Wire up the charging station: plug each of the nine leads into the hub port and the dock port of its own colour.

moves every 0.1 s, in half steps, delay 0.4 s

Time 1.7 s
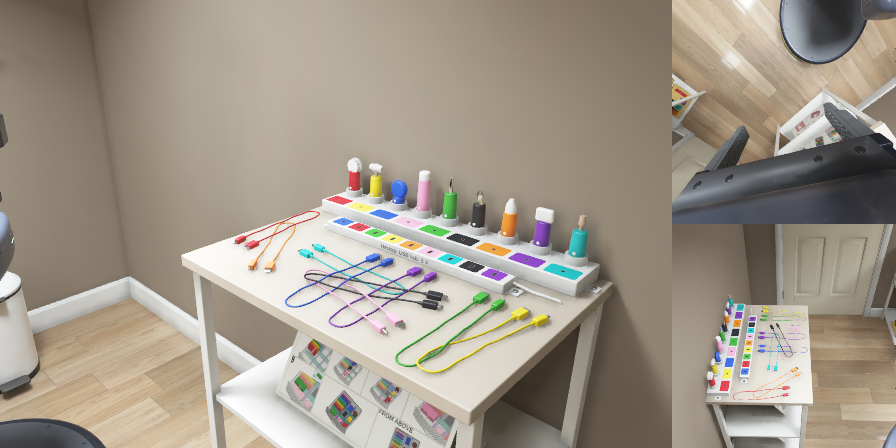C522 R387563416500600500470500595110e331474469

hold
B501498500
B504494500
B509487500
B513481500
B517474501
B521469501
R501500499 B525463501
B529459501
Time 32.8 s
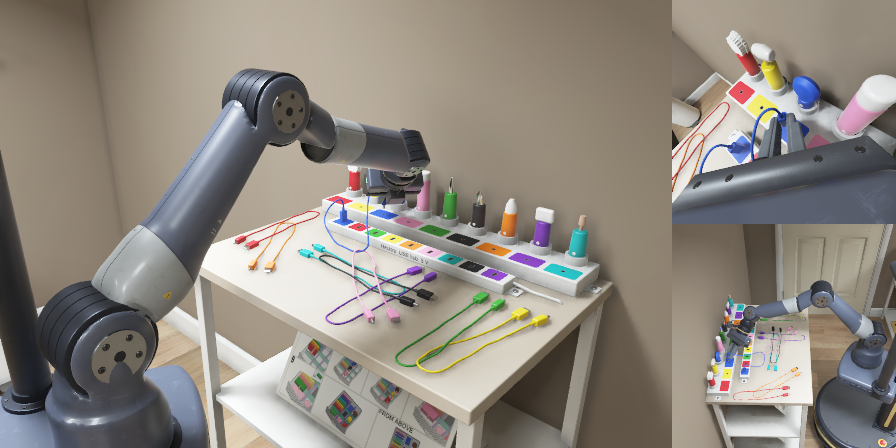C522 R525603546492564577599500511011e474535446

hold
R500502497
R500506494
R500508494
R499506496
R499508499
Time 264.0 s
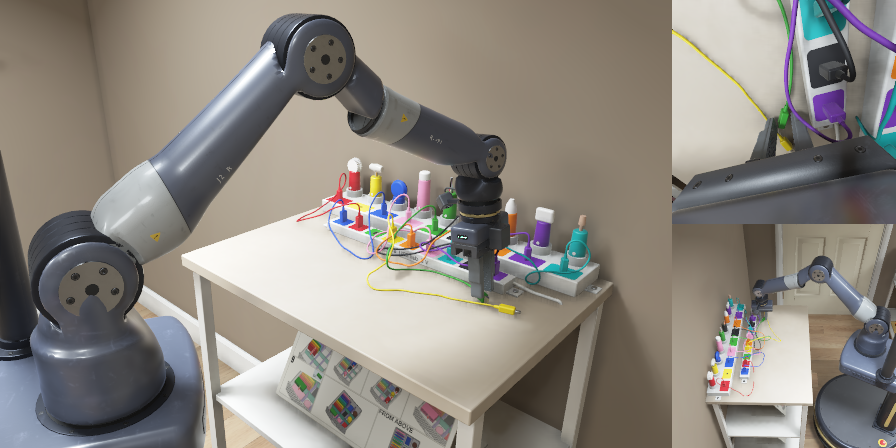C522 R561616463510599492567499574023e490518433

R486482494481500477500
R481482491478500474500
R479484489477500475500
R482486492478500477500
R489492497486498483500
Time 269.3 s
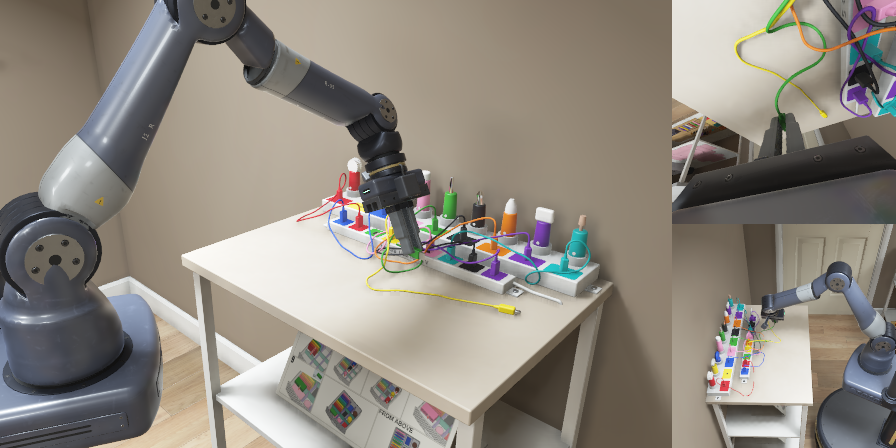C522 R525599470529587461579500561009e447503455

hold
hold
hold
hold
hold
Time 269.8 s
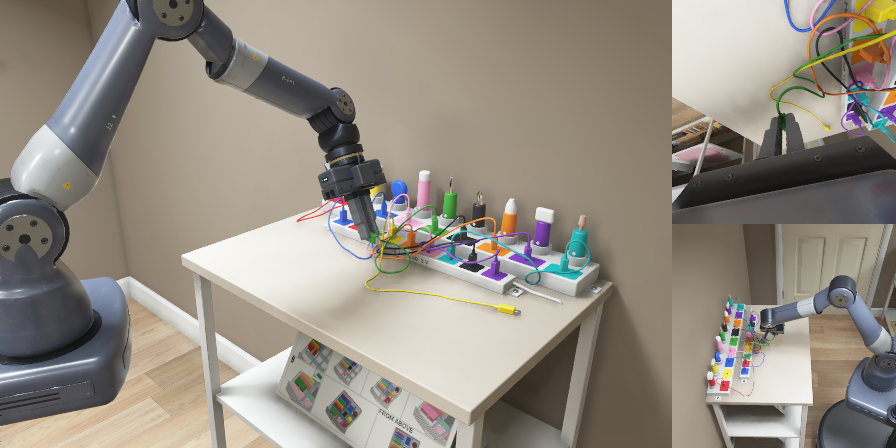C522 R513598481530587461579500561009e437503464

hold
R496494501501502501500
R493490507506504503500
R490484515514510509500
R487480518522516515500
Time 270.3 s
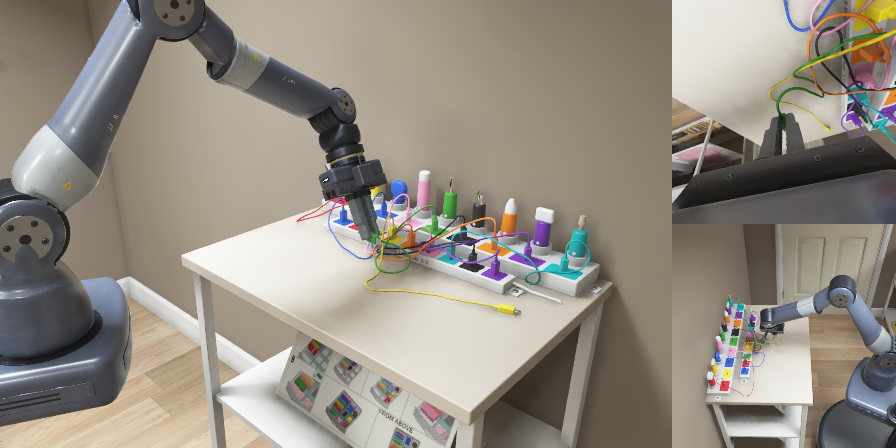C522 R514599481529587461579500561009e438503464

R482482522528518518500
R479486525530520518500
R478492526530520518500
R478494526532520517500
R483496529532520514500
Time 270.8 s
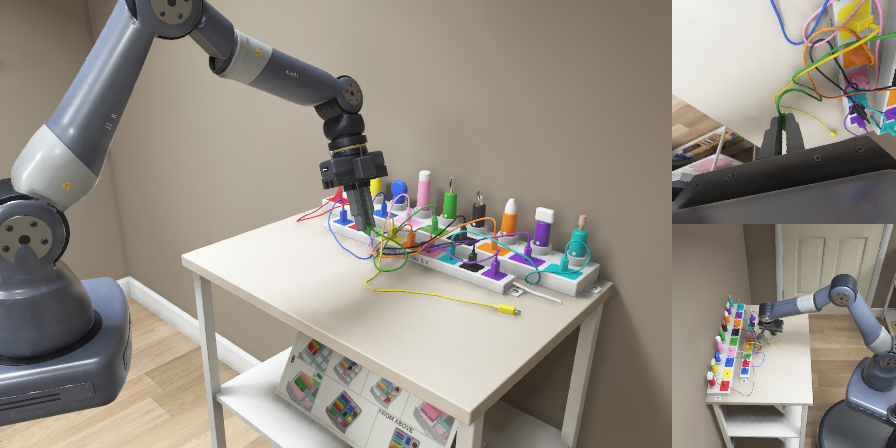C522 R511595486517595472585500553009e437502462

R486498532532522514500
R492500532531522512500
R497498532532522511500
R502498531532522508500
R506500533534522507500
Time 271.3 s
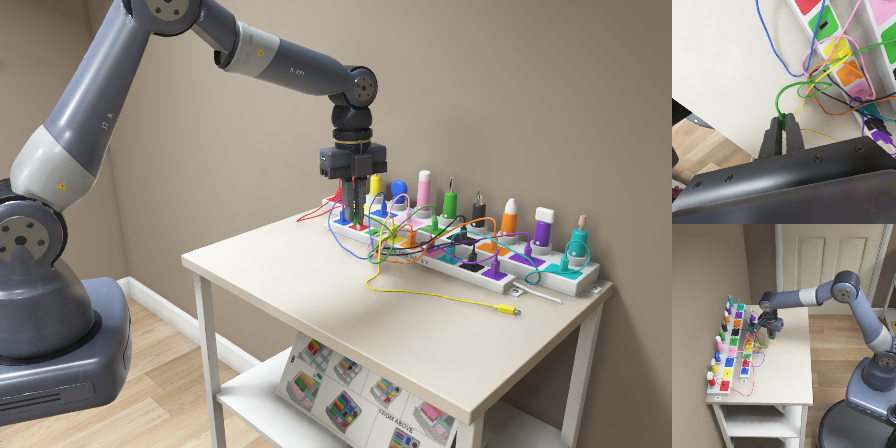C522 R506594495499600502594500534009e439501458

R510500532532522505500
R512500530531524504500
R514498530532524503500
R514500530531524501500
R516500529530526500500
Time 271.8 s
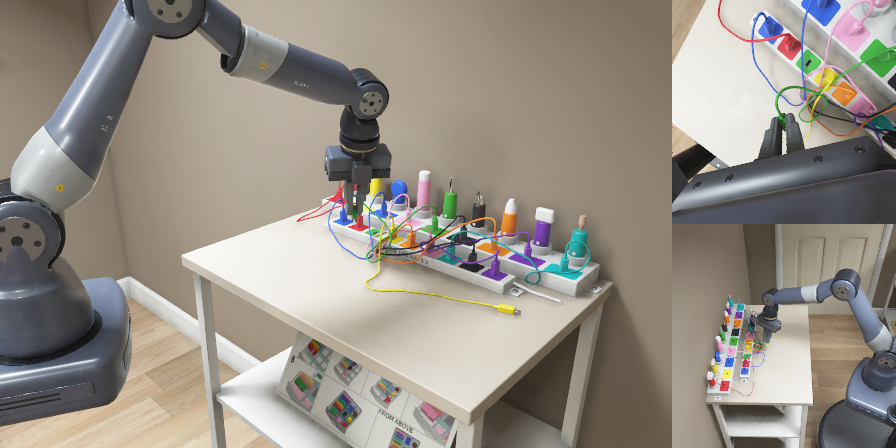C522 R507594503495595530599500516009e441502455

R517502528530526500500
R517502528530528497500
R517504528528528495500
R517504528527530494500
R517506528526530492500
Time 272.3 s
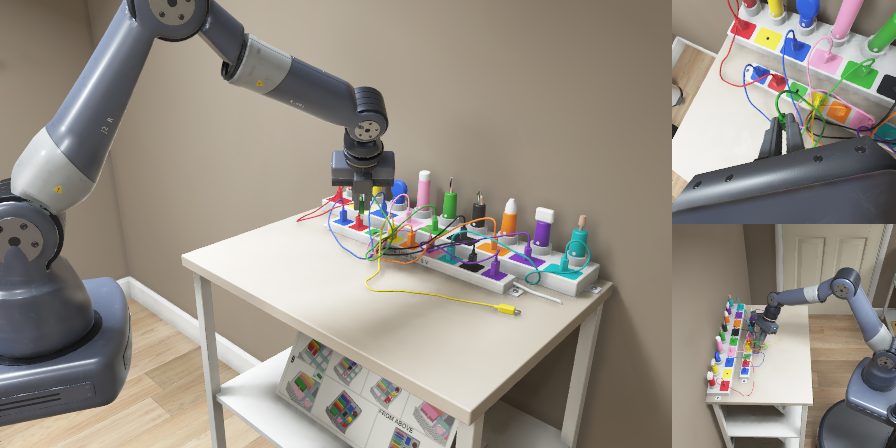C522 R512594512504583556600500492009e443502453

R519508526523532492500
R517512525522532491500
R516518520519534491500
R512524516516534491500
R507526510514532492500
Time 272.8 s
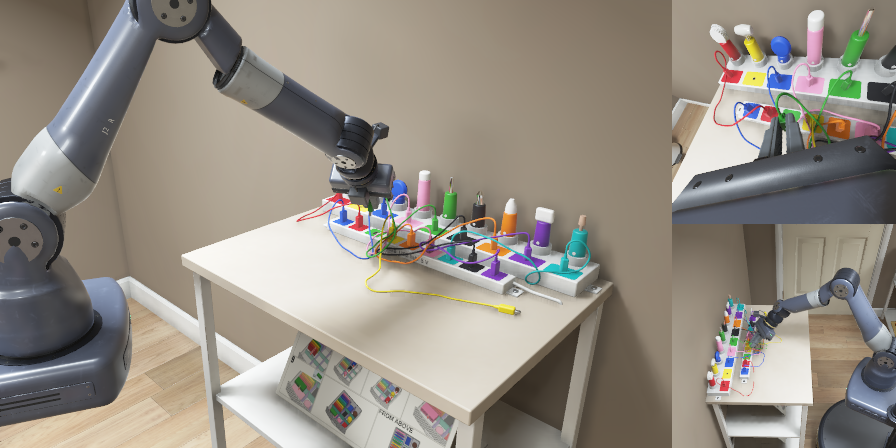C522 R518596520529565571593500462009e443503454

R503526506513530491500
R503520503512526492500
R503514500507522493500
R500508497504514496500
R500502497503508497500
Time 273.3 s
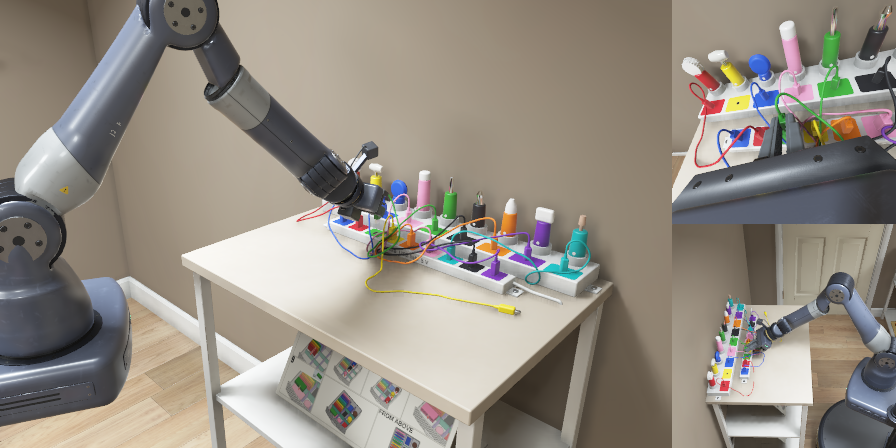C522 R520603524554552567578500437009e444506460

R500498497501504499500
hold
hold
hold
R500504500
